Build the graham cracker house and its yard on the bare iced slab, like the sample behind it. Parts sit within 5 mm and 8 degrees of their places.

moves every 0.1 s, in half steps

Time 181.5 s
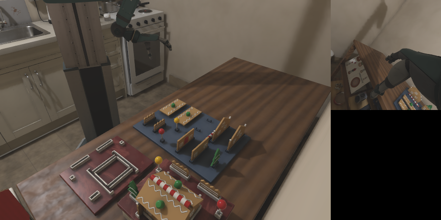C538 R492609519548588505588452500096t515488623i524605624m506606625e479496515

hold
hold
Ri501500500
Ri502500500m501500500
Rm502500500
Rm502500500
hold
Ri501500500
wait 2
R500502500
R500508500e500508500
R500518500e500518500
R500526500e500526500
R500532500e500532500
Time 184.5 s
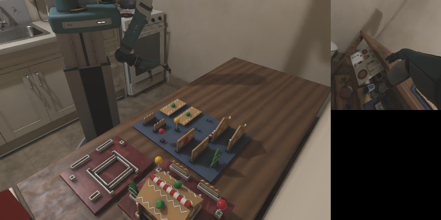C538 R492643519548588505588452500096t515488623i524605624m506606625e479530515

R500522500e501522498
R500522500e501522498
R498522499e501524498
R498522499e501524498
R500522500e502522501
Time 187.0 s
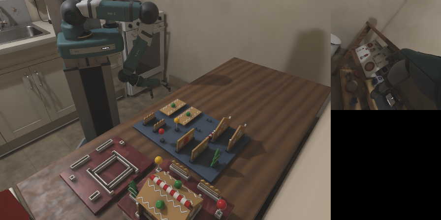C538 R492672519548588505588452500096t515488623i524605624m506606625e479560515

R498520499e501522498
R500520500e502520501
R500520500e502522501
R500520500e502522501
R500516500e500516500
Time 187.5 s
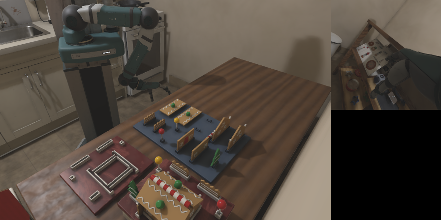C538 R492678519548588505588452500096t515488623i524605624m506606625e479566515

R500508500
hold
hold
hold
R513484505501498504500t500508501i500489501m500492500
R529464508499498508500t500511501i500485501m500488500
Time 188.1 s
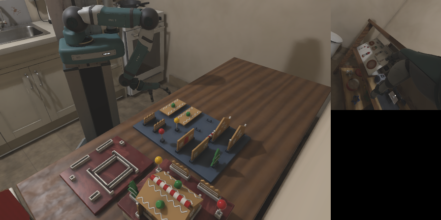C538 R493678520546588505589453500096t515490624i524603625m506605625e479564515

R538448511498498512500t500513501i500487500m500488500
R540436512499496515500t500512500i500489500m500488500
R537422509498498518500t500512500i500488500m500488500
R532414505497498520500t500512500i500487500m500488500e445362500
R525410500497500520500t500512500i500488500m500488500
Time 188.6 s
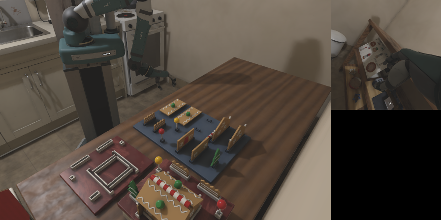C538 R503660522533594504594467503058t515509624i524580625m506585625e472532516

R518408491499502521500t500511500i500495500m500488500
R511408481499504521500t500509500i500495500m500495500
R506414470497506520500t500502500m500495500
R506420460498510518500t500503500
R505428449500512517500t500506499i500496499m500495499
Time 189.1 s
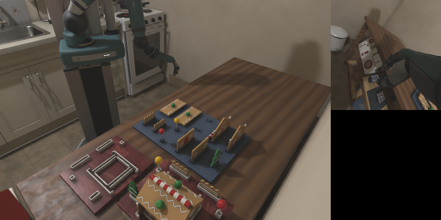C538 R505636516515599501599485499038t515519624i524572625m506573625e449502512

R506434436501516515500t500502500i499500500m500499500
R508442429499518515500i500501500
R510452423500518513500
R511460421499518508500
R514466414500518506500
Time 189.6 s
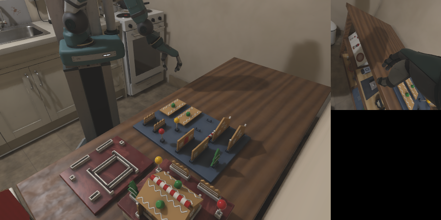C538 R507622499504600501599497484035t515522624i524572625m506572625e433492505

R514470407500520506500
R512476411500518506500
R509482414501518504500
R508486412499518502500
R507488407499518502500
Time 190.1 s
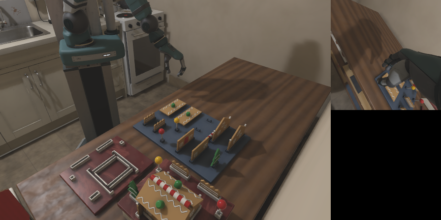C538 R510615477499600501594502467035t515522624i524572625m506572625e431492498

R503492401499518502500
R500494398500520500500
R497496399498520499500
R496500403498518499500
R493502413498516499500
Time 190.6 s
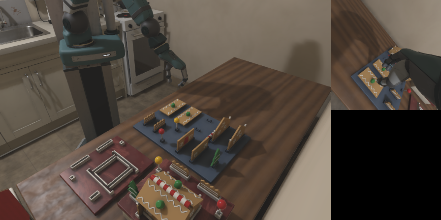C538 R511613448498600502586503449035t515522624i524572625m506572625e433495489

R491504418498514499500
R485506410498516499500
R483508398498518499500
R480510402498516499500
R476512411498516499500
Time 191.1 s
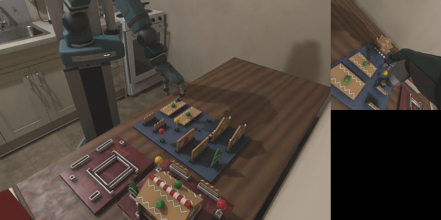C538 R509615426499600502578502438035t515522624i524572625m506572625e435500478

R473514414498516499500
R470516411498516499500
R466518410498516499500
R465518413496516499500
R470514434496512499500
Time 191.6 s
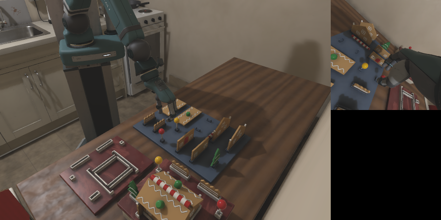C538 R500620400500600501567501426035t515522624i524572625m506572625e435507467

R479510459498506499500
R488506481
hold
hold
hold
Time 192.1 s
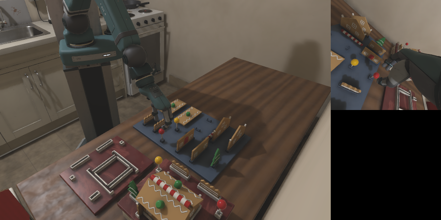C538 R498621394500600500565500424035t515522624i524572625m506572625e434509464

R503524499
R505546498
R503552499
R500542500
R497524501
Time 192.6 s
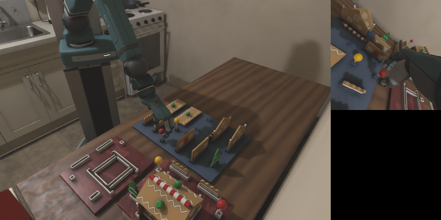C538 R498632394500600500565500424035t515522624i524572625m506572625e437515460

hold
R500500500
Rt500505500i500495500m500495500
hold
Rt500505500m500495500
Rt500505500i500495500m500495500
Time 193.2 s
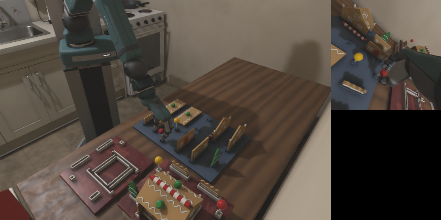C538 R498632394500600500565500424027t515526624i524568625m506568625e437515460

Rt500504500i500495500m500495500
Rt500504500m500495500
Rt500504500i500495500m500495500
Rt500504500i500495500m500495500
Rt499500500i500495500m500500499
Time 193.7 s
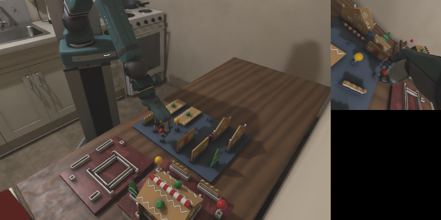C538 R498632394500600500565500424016t515530625i524562626m506561626e437515460

Rt500504499i500499500m500498499
Rt501509497i499499499m500497498
Rt502513496i499497498m500495498
hold
Rt501510497i499494498m500494498
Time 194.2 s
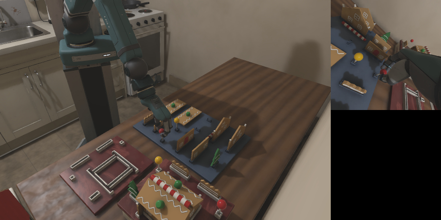C538 R498632394500600500565500424014t516532624i524562625m506561625e437515460

hold
hold
R500484500
R498468499
R487458500500502500500
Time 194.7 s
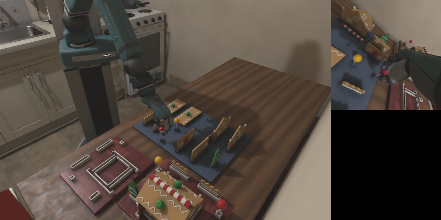C538 R498628394500600500565500424014t516532624i524561625m506561625e436513461

R472458496500504500500
R446468491499506502500
R421482489501508504500
R408488489501510504500
R407488488501510504500
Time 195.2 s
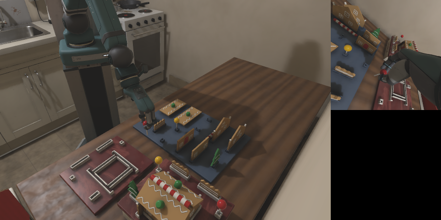C538 R484621392498600500560501420014t516532624i524561625m506561625e427505464

R409490487501510504500
R415490487501510504500
R434492489499508504500
R454496492499506502500
R476498496
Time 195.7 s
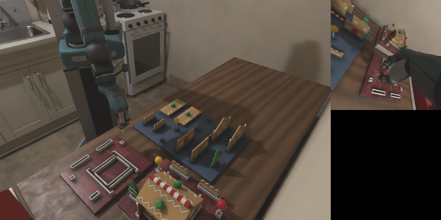C538 R462619390495600499553502415014t516532624i524561625m506561625e419500465

hold
hold
hold
hold
R499514497501498503500
R497528497501494504500
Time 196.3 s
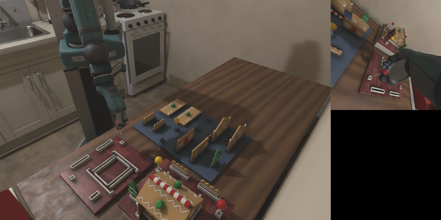C538 R461620389494600500553503415014t516532624i524561625m506561625e419501464

R499536497501496504500
R500532500
R499520502
hold
hold
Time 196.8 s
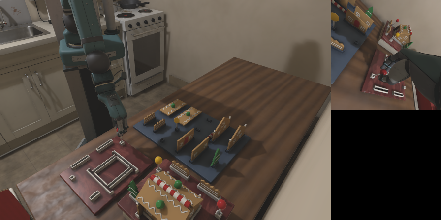C538 R461626389492600500554504416014t516532624i524561625m506561625e420504461

hold
R500502500500498500500
R502504501
R502506501498498499500
R500508500
R498510499500500500500
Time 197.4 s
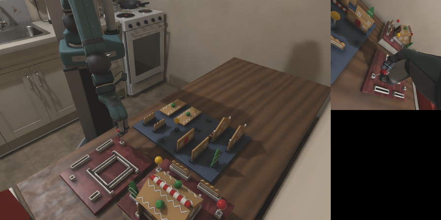C538 R461628389492600499555504417014t516532624i524561625m506561625e421505460

R500510500
R500506500
hold
hold
R500508500
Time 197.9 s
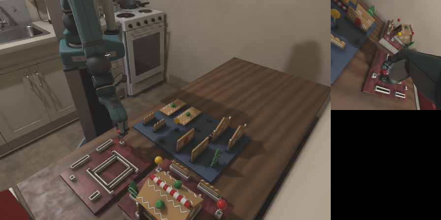C538 R461629389492600499555504417014t516532624i524561625m506561625e421506459

R500516500t500508498i499496499m500496498
Rt500503500i500499500m500499500
Rt500499500i500501500m500501500
Rt500497500i500503500m500503500
Rt500495500i500505500m500505500
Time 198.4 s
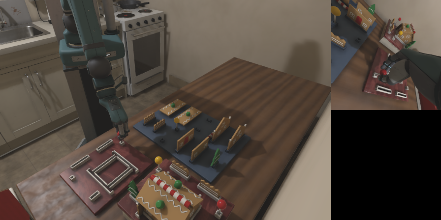C538 R461631389492600499555504417017t516530625i524562625m506562626e422507458

Rt500492500i500509500m500510500
Rt500495500i500506500m500507500
hold
hold
hold
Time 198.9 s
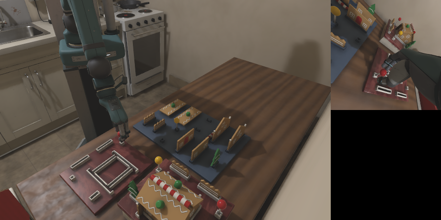C538 R461631389492600499555504417032t515524624i524570625m506571625e422507458

hold
hold
hold
R500480500
R504460501500498500500t500498500i500502500m500502500
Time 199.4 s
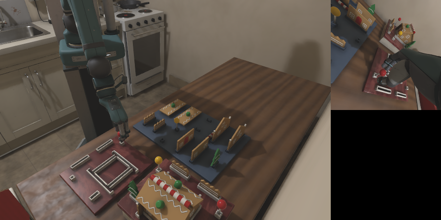C538 R461630389492600499555504417032t515524624i524570625m506571625e421506459

R526456511500494500500
R553466523501492498500m500501500
R576482531501490496500
R589492536499486496500
R593498537499486496500
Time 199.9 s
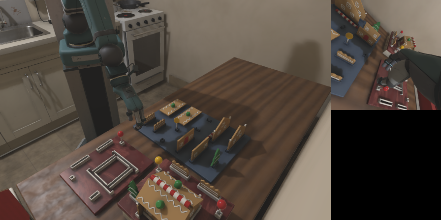C538 R476622395494600498562502422035t515522624i524572625m506572625e425503465

R595500538501488496500
R594502540502488494500
R594502540502488494500
R590500538501488496500
R585500536501490496500
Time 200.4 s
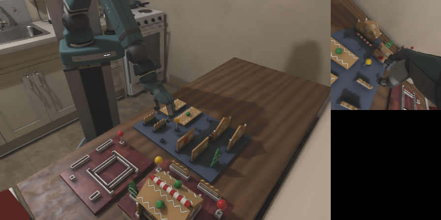C538 R499622404498600499570501429035t515522624i524572625m506572625e436507468

R566500530501492496500
R546500520501494498500
R524498511
hold
hold
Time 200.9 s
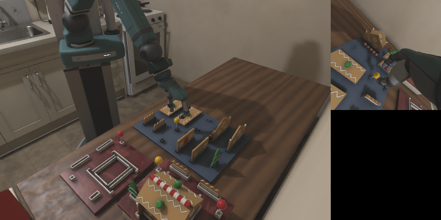C538 R512622410499600500574501433035t515522624i524572625m506572625e440510469

hold
R502522501
R502542501
R502546501
R500538500
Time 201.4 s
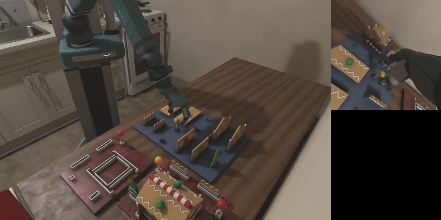C538 R513629410500600500574501433035t515522624i524572625m506572625e443513467

R498522499
hold
hold
Rt500505500i500495500m500495500
hold
Rt500505500i500495500m500495500
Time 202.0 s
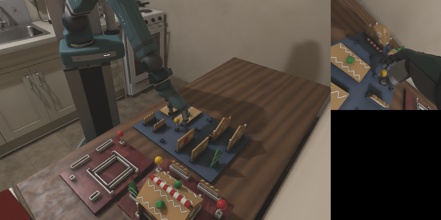C538 R513632410500600500574500433029t515525624i524569625m506569625e444515466

Rt500504500i500495500m500495500
Rt500504500i500495500m500495500
Rt500504500i500495500m500495500
Rt500504500i500495500m500495500
Rt500504500i500495500m500494500
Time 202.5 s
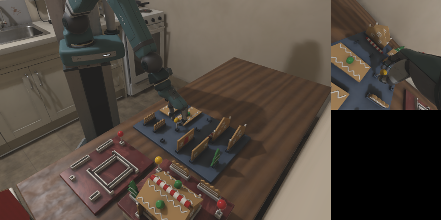C538 R513632410500600500574500433018t516530625i524562625m506563626e444515466

Rt500501500i500499500m500499500
Rt500506498i499498499m500498498
Rt500510497i499497499m500497498
Rt501512496i499496498m500495497
Ri499495498
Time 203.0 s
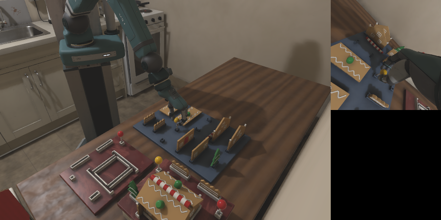C538 R513632410500600500574500433015t516531624i524561626m506561625e444515466

Ri499494498m500494498
hold
hold
R500482500
R498464499
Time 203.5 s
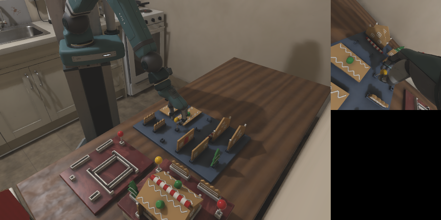C538 R513631410500600500574501433014t516531624i524560625m507561625e443514467

R484456490498504499500
R466460477500508500500
R443474459500512500500
R424488446499516502500
R415494440501516503500
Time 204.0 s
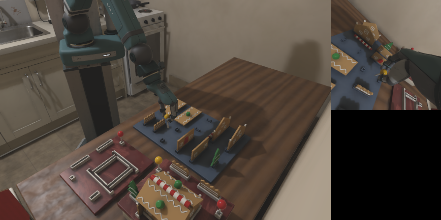C538 R501622401500600500568500427014t516531624i524560625m507561625e436508466

R412496437501518503500
R410496436499518502500
R412496437499518502500
R412496437499518502500
R410496436501518503500
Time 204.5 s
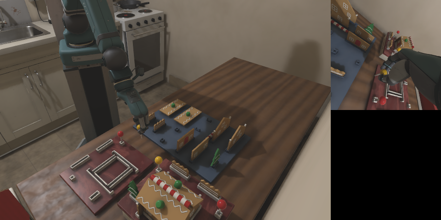C538 R477621385498600500555501416014t516531624i524560625m507561625e426507461

R410496436501518503500
R410496436499516502500
R409496438499516502500
R409496438501516503500
R410496436501516503500
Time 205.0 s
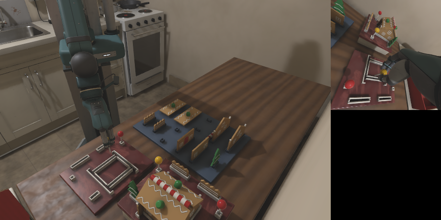C538 R454620368496600502540503408014t516531624i524560625m507561625e416509454

R412496437499516502500
R413496440499516502500
R418496444499514502500
R435496456499510502500
R456498469500508500500
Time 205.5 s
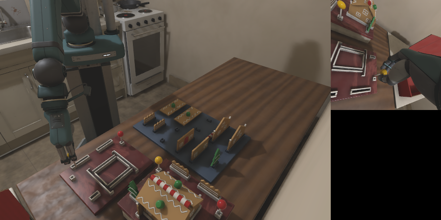C538 R432619353495600503527504404014t516531624i524560625m507561625e408513447

R476498485500504500500
hold
hold
hold
R500516500502500501500
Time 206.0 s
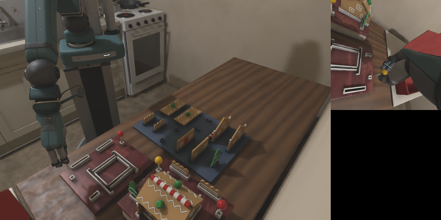C538 R429619351495600503525504403014t516531624i524560625m507561625e407514447

R501532498504500501500
R501536498
R500530500
R500516500
hold
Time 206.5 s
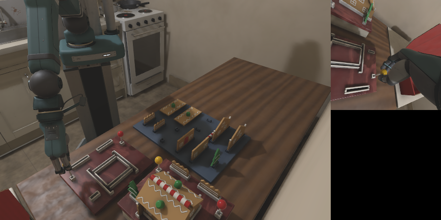C538 R429626351494600504526506403014t516531624i524560625m507561625e408518443

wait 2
R499502502
R500506500
R500508500
R500510500
R500510500
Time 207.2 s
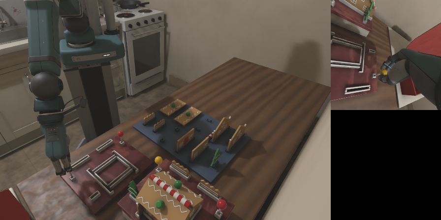C538 R429628351494600505526506403014t516531624i524560625m507561625e408519443

R500510500
hold
hold
hold
R500508500502500501500
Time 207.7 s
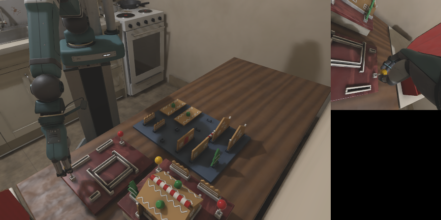C538 R429630351494600505526506403014t516531624i524560625m507561625e408519442

R500514500502498501500t501508498i499497499m499495498
R500512500t500503500i500499500m500498500
Rt500499500i500501500m500501500
R500500500t500497500i500503500m501504500
Rt500495500i500505500m500506500
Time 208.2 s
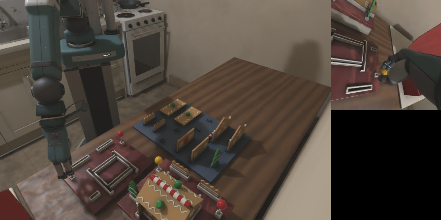C538 R429632351494600505526507404019t516529624i524562625m507563625e408521441

Rt500492500i500509500m500510500
Rt500495500m500507500
hold
hold
hold
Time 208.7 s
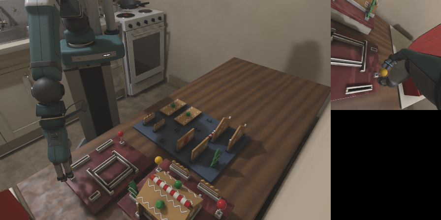C538 R429632351494600505526507404032t516523624i524570625m507571626e408521441

Rm499499500
hold
hold
R500476500
R504454506t500504500i500496500m500496500
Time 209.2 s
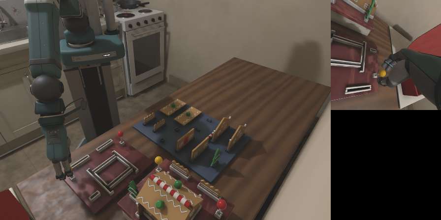C538 R429628351494600505526507404032t516523624i524571625m506570625e408520442

R518454534498496499500i499498500m500498500
R534466565498492499500i500496500m500497500
R544480586498490499500t500503500i500499500
R551494595500488500500t499499500i500501500m500499500
R555500598501486498500t500503499i500499499m500498499
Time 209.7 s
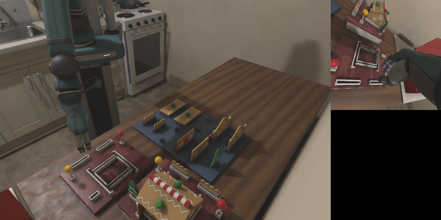C538 R440622371494600503535505406025t515527624i524568625m506567625e411507454

R555500598499486497500t499500500i500499500m501500500
R556500600499484497500
R556500600501484498500
R556500598501482498500
R556500598501482498500
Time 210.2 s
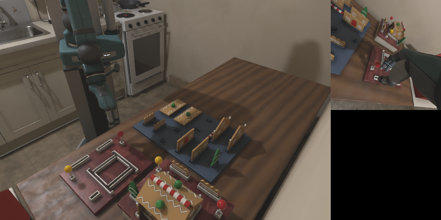C538 R454622398496600500549502413024t515527624i524566625m507566625e415498467

R556500600501480498500
R556500600501478498500
R558500599499478497500
R558500599499478497500
R558502601501476498500
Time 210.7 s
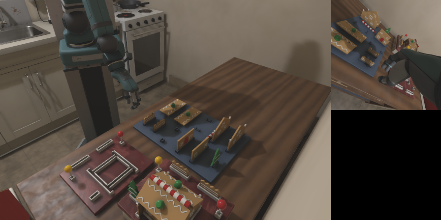C538 R469622425497600498566500425024t515527624i524566625m507566625e420493478

R558500601501474498500
R558500601501474498500
R557500603501474496500
R556500605501472496500
R554500604501472498500
